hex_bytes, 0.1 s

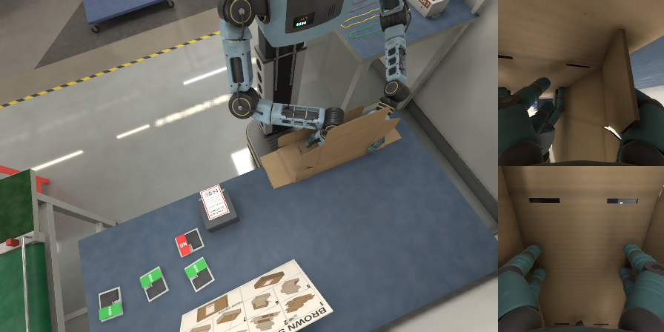R 227 996 488, 0 100 -1, -38 1 93, 105, tips 18 -59 131, 19 62 130, -19 62 131, -19 -59 131. L 382 967 501, -47 60 -65, 76 -10 -65, 73, tips 18 42 131, 19 -47 131, -19 -47 131, -19 34 131. Base. Camera 1811, -6 92 40, 100 7 0

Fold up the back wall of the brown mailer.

80080080080080080016F8008008008008008008008008008007F980F805802800800800800517800800800800800800800800800800822805800800800
